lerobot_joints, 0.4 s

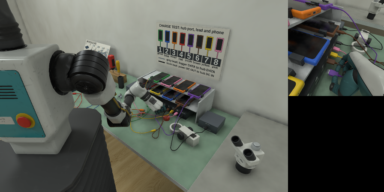R joints 27 4 58 -40 -91 141, 489 -409 766, 33 -29 -90, -67 -74 -1, 4, tips 18 33 107, 19 59 108, 6 45 62, -10 43 55, -22 42 50. Torso joints 359. Base. Camera -420 -365 1442, 85 6 -52, 5 -100 -4
{"j1.pos": 26.5, "j2.pos": 4.1, "j3.pos": 57.8, "j4.pos": -39.7, "j5.pos": -91.2, "j6.pos": 141.5, "grip.pos": 5, "thumb_x.pos": 18.4, "thumb_y.pos": 32.9, "thumb_z.pos": 106.6, "index_x.pos": 18.5, "index_y.pos": 59.3, "index_z.pos": 108.3, "middle_x.pos": 6.0, "middle_y.pos": 45.0, "middle_z.pos": 62.5, "ring_x.pos": -9.9, "ring_y.pos": 43.0, "ring_z.pos": 55.4, "little_x.pos": -21.9, "little_y.pos": 41.8, "little_z.pos": 50.5, "t1.pos": 358.8, "forward.pos": 0.0, "left.pos": 0.0, "turn_left.pos": 0.0}

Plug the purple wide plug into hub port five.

{"j1.pos": 25.5, "j2.pos": 4.7, "j3.pos": 59.8, "j4.pos": -39.1, "j5.pos": -89.9, "j6.pos": 138.2, "grip.pos": 0, "thumb_x.pos": 18.5, "thumb_y.pos": 41.8, "thumb_z.pos": 101.8, "index_x.pos": 20.1, "index_y.pos": 50.0, "index_z.pos": 103.1, "middle_x.pos": 6.0, "middle_y.pos": 45.1, "middle_z.pos": 62.4, "ring_x.pos": -10.2, "ring_y.pos": 43.0, "ring_z.pos": 55.9, "little_x.pos": -21.6, "little_y.pos": 41.8, "little_z.pos": 50.6, "t1.pos": 358.8, "forward.pos": 0.0, "left.pos": -0.2, "turn_left.pos": 0.0}
